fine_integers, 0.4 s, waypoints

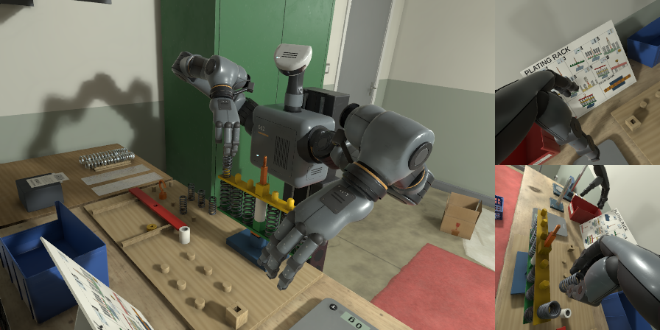R 416 134 1193, 0 1 -100, 45 89 0, 18, tips 16 26 123, 25 60 125, 6 62 124, -13 42 57. L 560 532 1173, 0 -26 -97, -100 1 0, 96, tips 17 13 122, 29 -106 123, 6 -107 125, -18 -107 121. Camera 898 807 1486, -59 -72 -38, -79 61 6
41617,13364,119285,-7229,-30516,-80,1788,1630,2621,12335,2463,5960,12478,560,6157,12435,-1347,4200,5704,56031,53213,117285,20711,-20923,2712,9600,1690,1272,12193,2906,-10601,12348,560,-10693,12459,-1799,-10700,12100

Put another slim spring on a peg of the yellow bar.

38687,14263,118243,-8083,-30296,-106,308,1930,4221,11935,2363,5060,12178,560,5513,12157,-1342,4252,5649,55990,53169,117342,20715,-20926,2721,9600,1690,1272,12193,2906,-10601,12348,560,-10693,12458,-1799,-10700,12100
